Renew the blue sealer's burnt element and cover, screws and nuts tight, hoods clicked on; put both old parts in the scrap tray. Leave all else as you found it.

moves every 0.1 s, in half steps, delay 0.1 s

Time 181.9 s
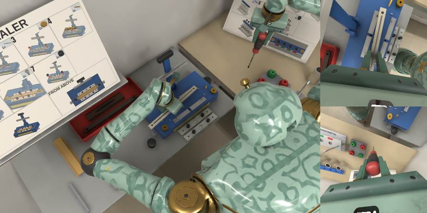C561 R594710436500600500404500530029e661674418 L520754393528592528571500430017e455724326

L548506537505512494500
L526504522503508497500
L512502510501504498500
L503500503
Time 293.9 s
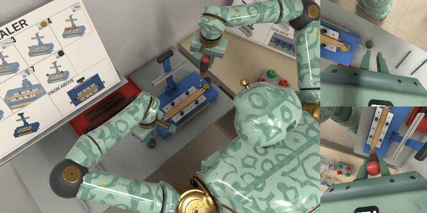C561 R540716413501600501404501529029e614667425 L494748355504600499439501421019e450679300

R421510466503500503500 L467492468501504506500
R436510473 L481496482
R460506483 L494496492499502502500
R481502492
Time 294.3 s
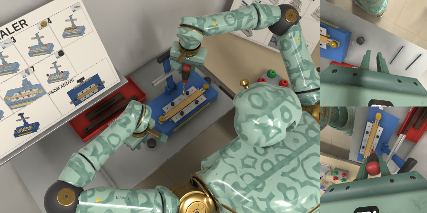C561 R525719406501600502404500529029e597668420 L487747349501600500437500423019e449681288

R494498498
R498498499
hold
hold
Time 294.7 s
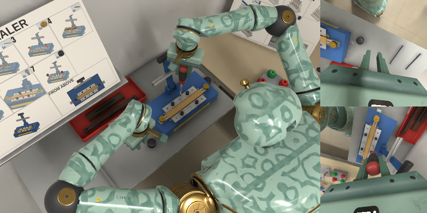C561 R523719406500600502404499529029e595668420 L487747349500600499436500423019e449681288

R502504501497498500500
R503508503
R503510503497498500500
R502510501
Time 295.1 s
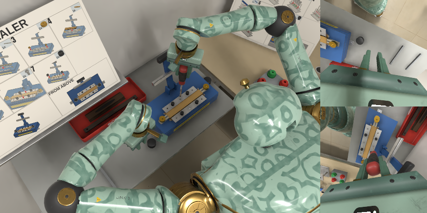C561 R523720406500600501404500528029e595669420 L487747349500600499436500423019e449681288

R500510500
R501508498
R501510498
R500510500
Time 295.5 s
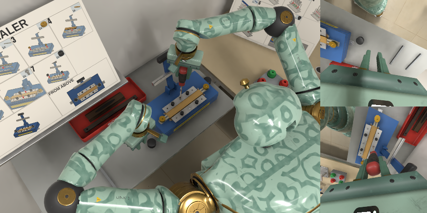C561 R524723406500600500404500527029e595671421 L487747349500600499436500423019e449681288

R500510500
R500510500
hold
L500500500
R500510500500508500500 Le503492500
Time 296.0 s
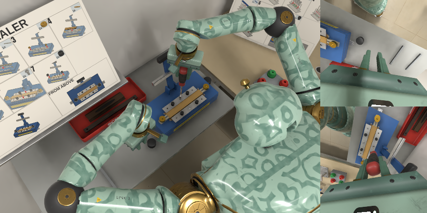C561 R524723406500600501404500527029e595671421 L488747349500600499436500423019e449681288

R500510500499546502500
R500510500499588502500
R500510500499610502500
R500510500499614502500
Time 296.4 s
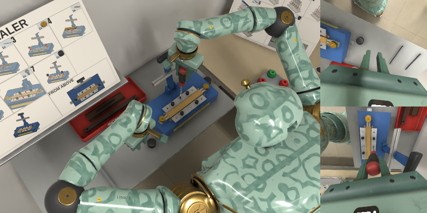C561 R524723406500600501423499564029e595671421 L488747348500600499436500423019e450680288

R500510500499616502500
R500510500499616502500
R499510502499616502500
R500508500500616500500
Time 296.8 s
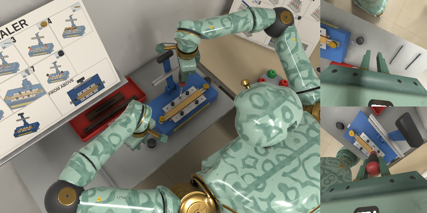C561 R524723406500600500496500600029e595672422 L488747348500600499436500423019e450680288

R498508499500616500500
R500508500500616500500
R500508500502614501500
R500508500502614501500
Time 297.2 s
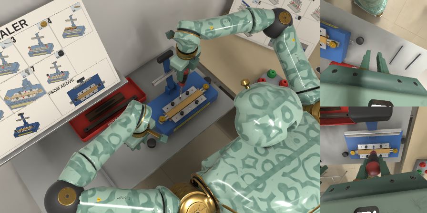C561 R524723406500600500571500570029e595674423 L488747348500600499436500423019e450680288

R499508502500616500500
R499508502500616500500
R499508502502616501500
R500508500502614501500
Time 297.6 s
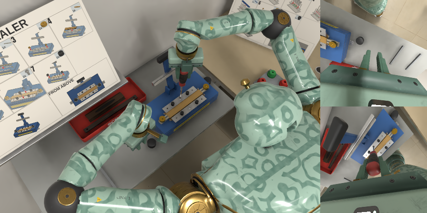C561 R524723406500600500600500495029e594675423 L488747348500600499436500423019e450680288

R500508500502614501500
R499508502500616500500
R499508502500616500500
R499508502500608500500
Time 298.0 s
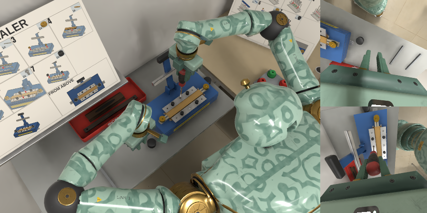C561 R524723406500600501564501423029e594678424 L488747348500600499436500423019e450680288

R500508500500570500500
hold
hold
R500508500500500500500
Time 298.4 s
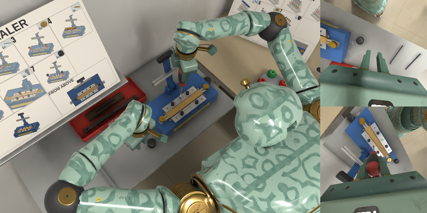C561 R524723406500600501528501404029e593679425 L488747348500600499436500423019e450680288

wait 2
R502502501
R502496501499492502500
R502494501499450502500
R500494500500404500500
R500496500500382500500
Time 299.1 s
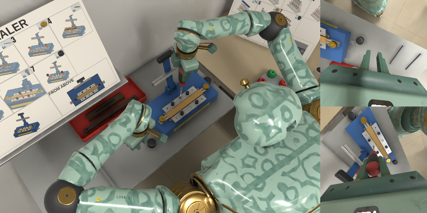C561 R524723406499600500541500409029e594679425 L487747349500600499436500423019e450680288

R500498500500378500500
R500498500502378501500
R500498500502378501500
R501500498500376500500
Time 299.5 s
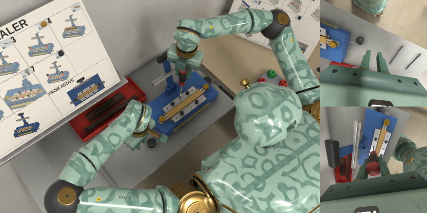C561 R524722407500600500596500473029e594676424 L487747349500600499436500423019e450680288

R498498499500376500500
R498498499500376500500
R501498498502376501500
R501498498502376501500
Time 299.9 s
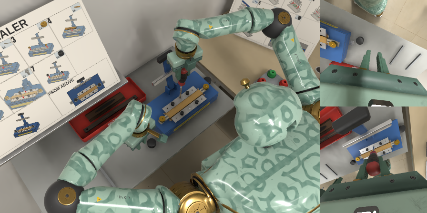C561 R523722406500600500581500558029e594673422 L487747349500600499436500423019e450680288

R501500498500376500500
R500500500500378500500
R501498498500378500500
R501498498502376501500
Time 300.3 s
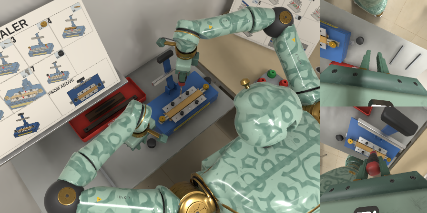C561 R523722406500600500505499600029e594671421 L487747349500600499436500423019e450680288

R501498498500376500500
R500498500500376500500
R500498500500376500500
R501500498500376500500
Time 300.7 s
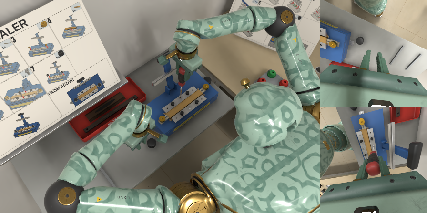C561 R523722406500600501425499566029e595670421 L487747349500600499436500423019e450680288

R501500498500376500500
R503498500500376500500
R503498500500386500500
R501504498500426500500
